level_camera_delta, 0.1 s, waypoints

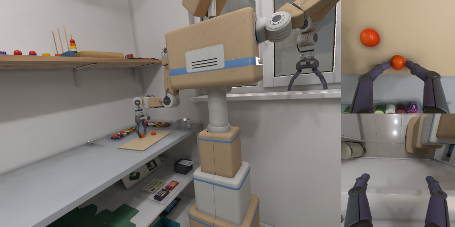R 689 119 936, 0 100 0, -81 0 59, 126, tips 0 -74 146, 0 74 147. L -244 357 1229, -1 100 0, -41 0 -91, 34, tips 0 25 146, 0 -25 146. Base. Camera 381, -2 18 98, 99 12 0

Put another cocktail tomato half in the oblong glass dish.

R500500500500500500500 L501501501500500500484t500496499i500505499 B501500500
